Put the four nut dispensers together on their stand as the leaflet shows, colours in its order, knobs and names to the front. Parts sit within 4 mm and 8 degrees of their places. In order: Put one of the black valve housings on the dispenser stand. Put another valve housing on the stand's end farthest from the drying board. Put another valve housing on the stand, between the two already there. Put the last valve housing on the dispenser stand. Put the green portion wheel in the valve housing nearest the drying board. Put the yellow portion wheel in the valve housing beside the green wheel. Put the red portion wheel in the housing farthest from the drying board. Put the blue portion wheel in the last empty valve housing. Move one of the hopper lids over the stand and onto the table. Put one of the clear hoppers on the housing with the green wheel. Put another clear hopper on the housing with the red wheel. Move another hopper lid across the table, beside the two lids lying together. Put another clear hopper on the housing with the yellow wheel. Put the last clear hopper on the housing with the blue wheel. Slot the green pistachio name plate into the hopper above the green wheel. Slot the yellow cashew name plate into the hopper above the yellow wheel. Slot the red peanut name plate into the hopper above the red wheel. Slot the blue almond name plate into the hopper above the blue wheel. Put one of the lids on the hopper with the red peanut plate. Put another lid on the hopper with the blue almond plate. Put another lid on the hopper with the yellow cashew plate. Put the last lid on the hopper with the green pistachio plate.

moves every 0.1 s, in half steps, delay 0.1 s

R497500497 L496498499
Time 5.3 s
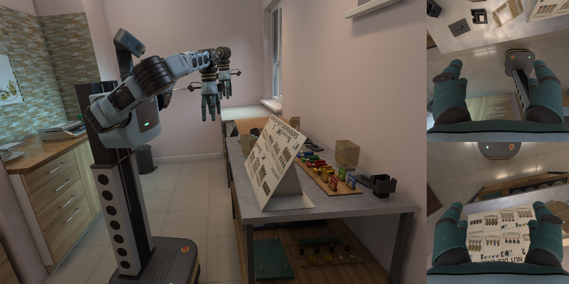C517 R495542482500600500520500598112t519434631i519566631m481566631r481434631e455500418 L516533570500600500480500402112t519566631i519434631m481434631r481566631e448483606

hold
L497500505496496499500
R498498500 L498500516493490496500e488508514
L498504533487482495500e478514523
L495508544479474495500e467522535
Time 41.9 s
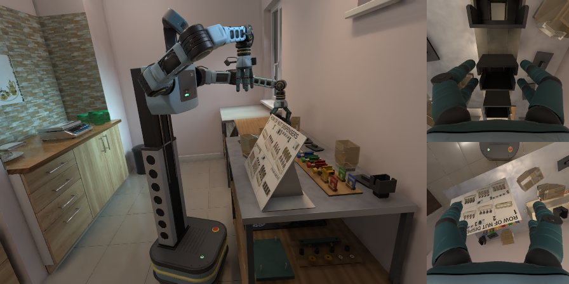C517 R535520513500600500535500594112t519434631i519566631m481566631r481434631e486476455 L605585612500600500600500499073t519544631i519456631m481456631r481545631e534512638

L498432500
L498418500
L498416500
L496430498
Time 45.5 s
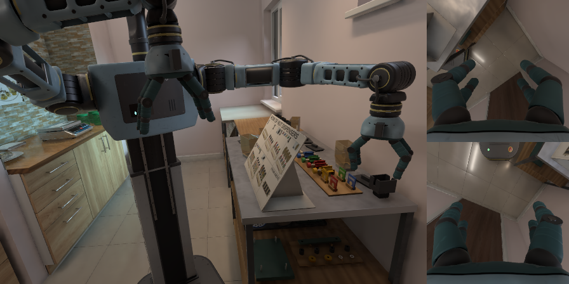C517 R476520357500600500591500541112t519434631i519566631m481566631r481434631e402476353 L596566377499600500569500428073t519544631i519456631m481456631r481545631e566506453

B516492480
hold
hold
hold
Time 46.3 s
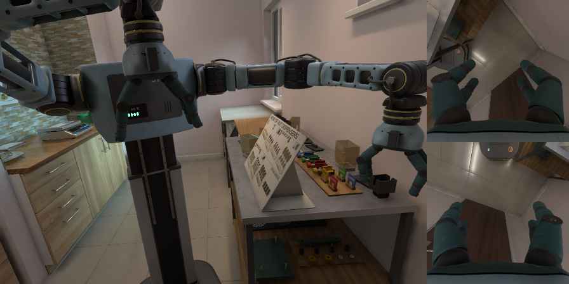C517 R472520350500600500593500537112t519434631i519566631m481566631r481434631e396476347 L592566364499600500566500425073t519544631i519456631m481456631r481545631e566506436

hold
hold
hold
hold
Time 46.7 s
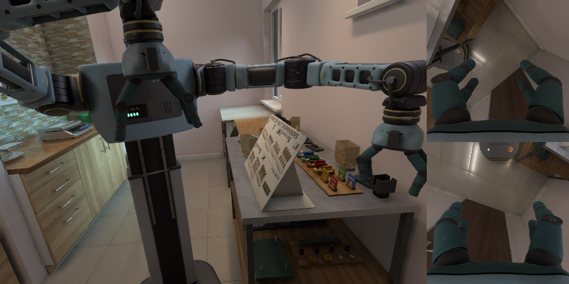C517 R472520350500600500593500537112t519434631i519566631m481566631r481434631e396476347 L592566364499600500566500425073t519544631i519456631m481456631r481545631e566506436

hold
hold
L504498510500502500500t500499500i500502500m500502500r500498500
L513500523501504499500t500493500i500511500m500510500r500489500
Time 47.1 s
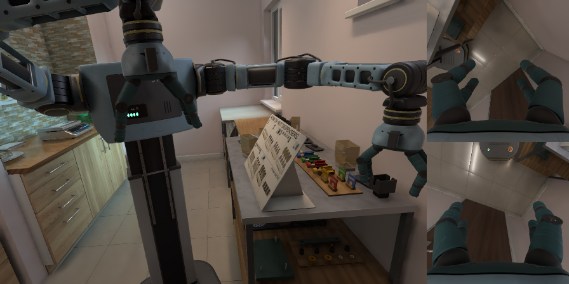C517 R472520350500600500593500537112t519434631i519566631m481566631r481434631e396476347 L592566364499600500566500425073t519544631i519456631m481456631r481545631e566506436

L529506544503508494500t500497500i500503500m500503500r500497500
L543514564505514493500t500492500i500512500m500512500r500488500
L557524583507520490500t500501500i500498500m500498500r500502500
L565532595509524489500i500497500
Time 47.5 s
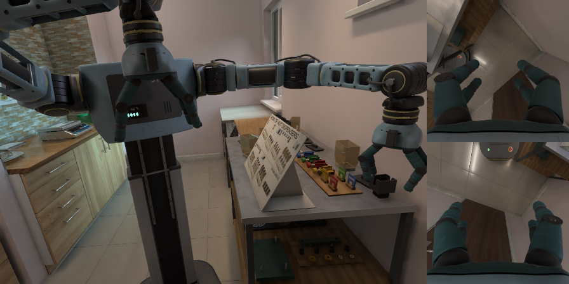C517 R472520350500600500593500537112t519434631i519566631m481566631r481434631e396476347 L597567371502600501562500421058t519538631i519464631m481464631r481537631e566507440

L571538601509528486500
L571540603508530485500
L571540603509532483500
L571540603508532482500
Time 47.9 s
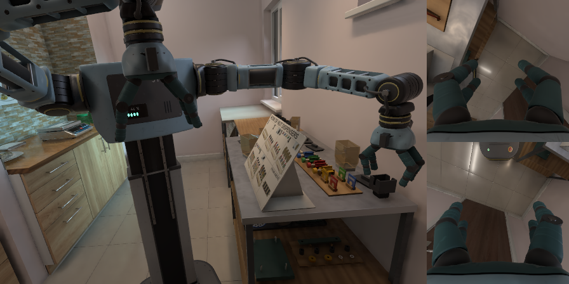C517 R472520350500600500593500537112t519434631i519566631m481566631r481434631e396476347 L609574387510599505548500413065t519541631i519459631m481460631r481540631e567508450

L571540601508532482500
L572542602508532482500
L572542602506530480500
L571542603505530482500
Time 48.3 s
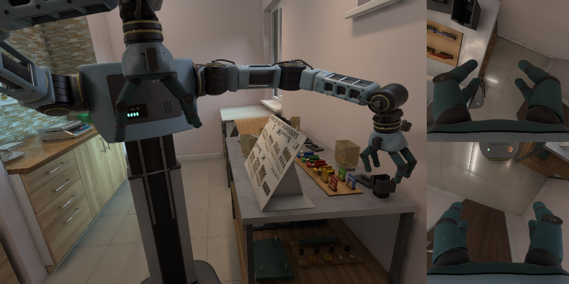C517 R472520350500600500593500537112t519434631i519566631m481566631r481434631e396476347 L622581404520598507532500405066t519541631i519459631m481459631r481540631e567509460

L571542603504528483500
L569542602502526485500
L567538596502522485500
L560534586502516487500
